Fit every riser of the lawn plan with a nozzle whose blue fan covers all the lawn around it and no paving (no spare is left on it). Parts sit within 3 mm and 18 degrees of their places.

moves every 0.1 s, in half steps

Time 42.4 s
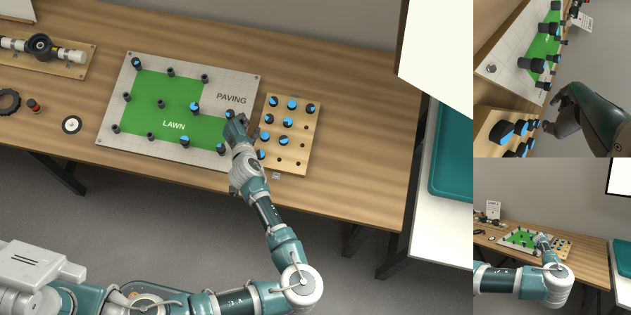C570 R495849401549557566420500560021t515522624i515573626m506543574r490540566l479539559e520804282

R559530472500510498500
R540528481500508500500
R523520490
hold
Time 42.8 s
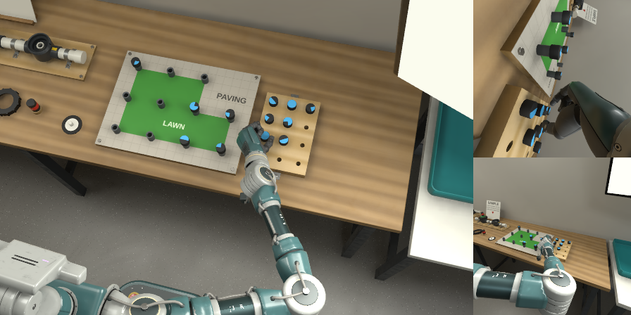C570 R503854397552557564423499563021t515522624i515573626m506543574r490540566l479539559e521805277

R499502498
hold
hold
hold
R498510500
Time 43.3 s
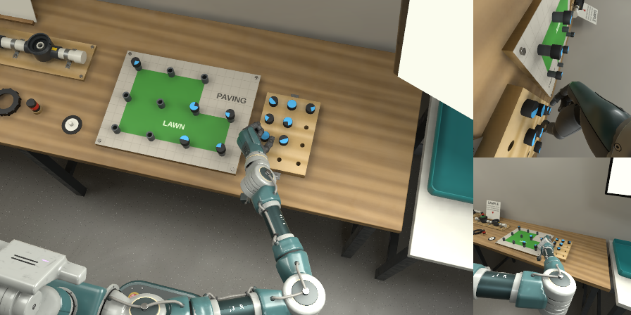C570 R503854397552557564423499563021t515522624i515573626m506543574r490540566l479539559e521805277

R499522498
R497526497e497510505
R498520500500502498500t500502500i500495499e497508505
R498514500t500504500i500493499
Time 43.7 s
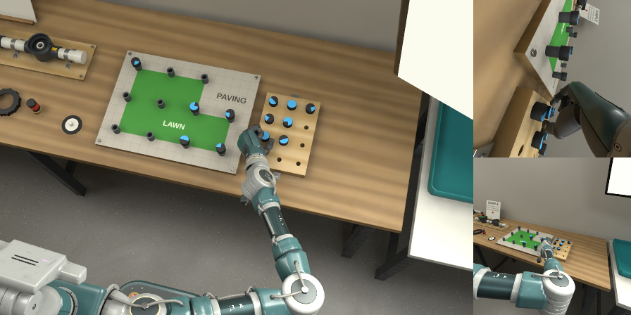C570 R503858397552557564423500563021t515522624i515572626m506543574r490540566l479539559e520807278

R499508498i500494500
R499502498t500504500i500496500
Rt500503500
Rt500501500i500499500
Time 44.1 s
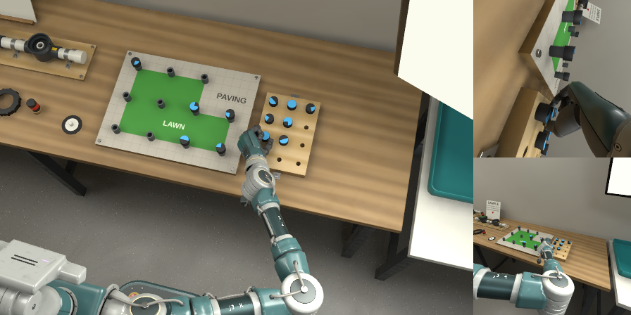C570 R503860397553557563423500564014t515526624i515567626m506543574r490540566l479539559e520808278

R496496499t500504499i501493498r500500499
R496488499t501509498i502488497m500500497r500500497l500500497
R498476500t501513497i502485496
R499464498m500500497r500500497l501500497
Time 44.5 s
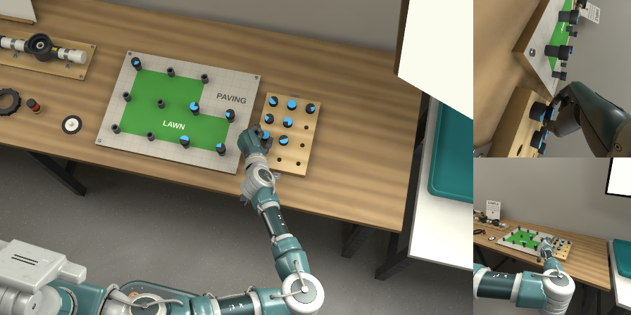C570 R503857398553557563423500564012t515526624i516564625m506544571r490540563l479539557e521806278

R496454499t501514496m500500497r500500497l501501498
R483450504m500500497l501501498
R464448511m500500497r500500497l500500498
R441456520m500500497r500500497l500500498
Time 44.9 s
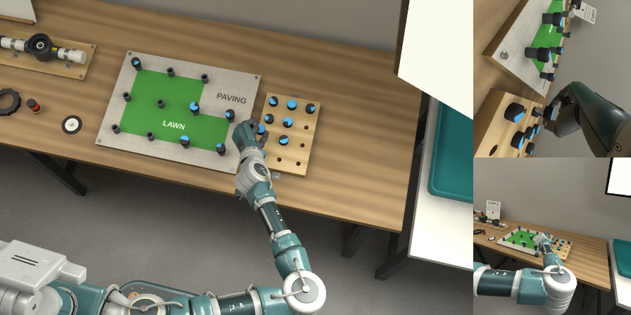C570 R500848398553557563423500564012t515527624i515564625m507544568r490540561l479540555e521803279

R421462527
R405474533m500500497r500501498l500501498
R395484537
R391492538
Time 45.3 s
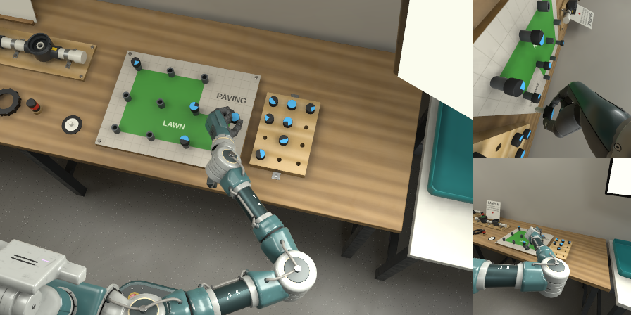C570 R479843406553557563423500564012t515527624i515564625m507544565r491541558l479541552e517807290

R391496538m500501498r499501499l500501499e459526578
R393498537
R393498537
R392500536r500501499l500500499
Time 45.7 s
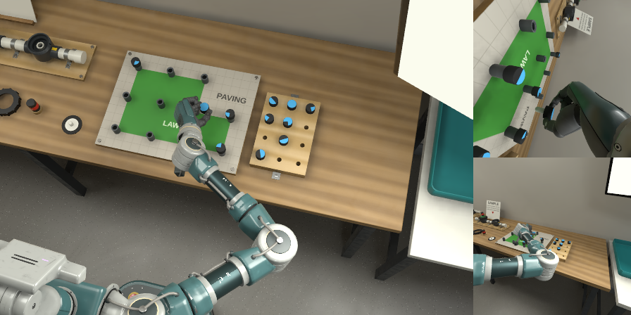C570 R457843415553557563423500564012t515527624i515564625m507545563r490542557l478542552e507813307

R391500538
R393502538
R393506537e425514565
R403512531
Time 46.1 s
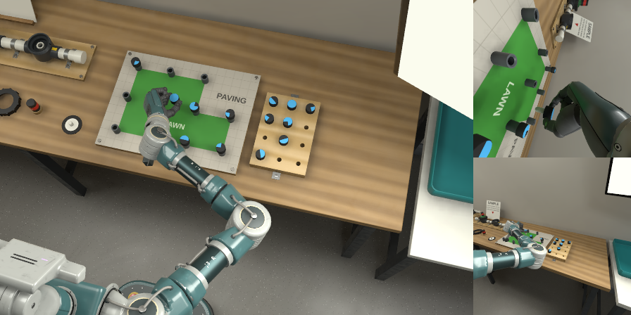C570 R435844423553557563423500564012t515527624i515564625m507545563r490542556l478541551e492817322

R419516527
R441520520
R462516513
R480510505
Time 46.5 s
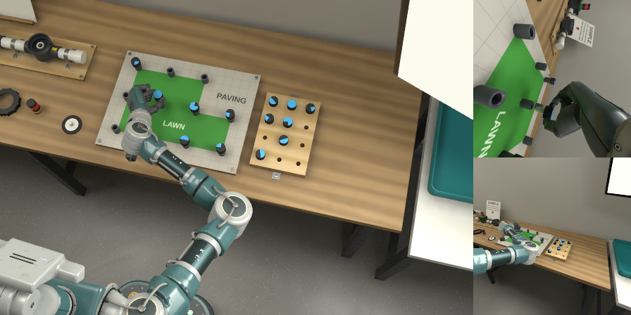C570 R425847427553557563423500564012t515527624i515564625m507545563r490542556l478541551e481820328

hold
hold
hold
R499504498
R498510500
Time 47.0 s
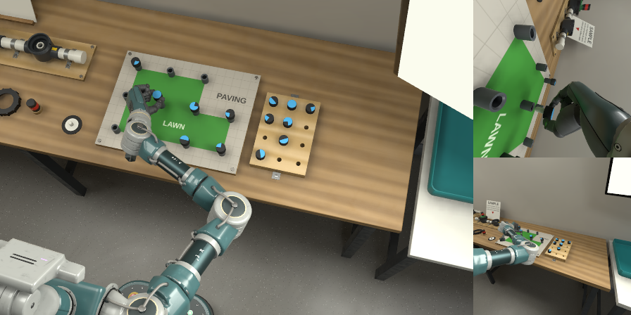C570 R424848427553557563423500564012t515527624i515564625m507545563r490542556l478541551e480821328

R498518500
R496522499
R497526497
R499526498
